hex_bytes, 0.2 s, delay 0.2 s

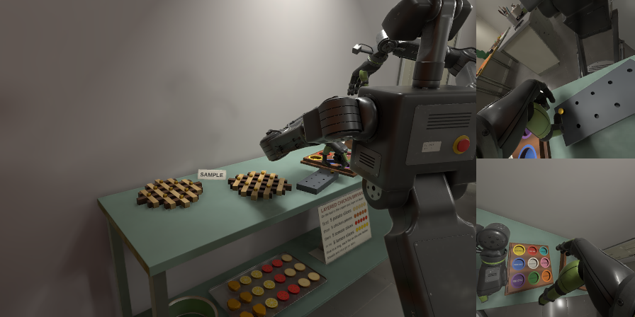R 478 156 1261, 0 100 1, -22 -1 98, 96, tips 15 -12 123, 21 106 124, 4 106 125, -13 107 122, -28 104 102. L 384 440 1179, -1 100 0, -78 -1 63, 14, tips 17 -27 107, 17 -67 108, 6 -44 74, -10 -40 66, -21 -39 59. Base. Camera 484, 0 32 95, 100 0 0

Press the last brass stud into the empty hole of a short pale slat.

800800800800800800000800800800800800800800800800800800800800800800809804800800800800DBE800800800800800800800800800800800800800800800800800800
